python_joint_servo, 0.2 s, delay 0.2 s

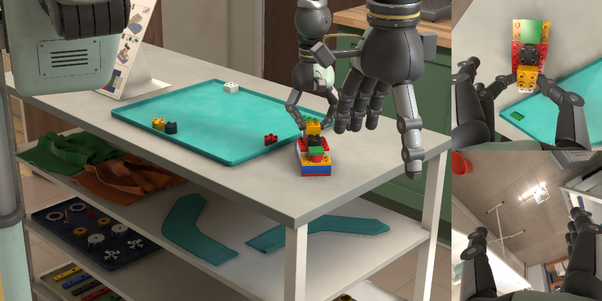R joints 3 131 -12 106 -69 36 18, 383 -551 345, 0 0 -100, 0 100 0, 126, tips 0 -75 145, 23 74 147, 0 74 147, -23 74 147. L joints 94 21 -111 83 -69 4 137, 585 115 93, 4 -1 -100, -96 26 -4, 26, tips 0 23 145, 23 -77 145, 0 -21 146, -23 -79 145. Torso joints 816. Base. Camera -42 -1297 702, 26 88 -40, 96 -29 -1
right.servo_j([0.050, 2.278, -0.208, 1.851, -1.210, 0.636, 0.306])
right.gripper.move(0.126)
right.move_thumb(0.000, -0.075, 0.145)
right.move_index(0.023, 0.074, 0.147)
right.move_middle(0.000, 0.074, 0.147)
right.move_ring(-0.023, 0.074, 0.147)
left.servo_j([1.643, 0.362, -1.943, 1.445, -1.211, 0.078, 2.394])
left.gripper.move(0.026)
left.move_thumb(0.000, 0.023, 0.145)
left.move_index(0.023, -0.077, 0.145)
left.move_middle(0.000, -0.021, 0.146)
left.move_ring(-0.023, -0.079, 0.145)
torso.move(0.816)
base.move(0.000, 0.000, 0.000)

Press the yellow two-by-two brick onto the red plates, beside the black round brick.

left.servo_j([1.625, 0.356, -1.947, 1.432, -1.200, 0.067, 2.389])
left.gripper.move(0.011)
left.move_thumb(0.000, 0.010, 0.141)
left.move_index(0.023, -0.078, 0.145)
left.move_middle(0.000, -0.001, 0.139)
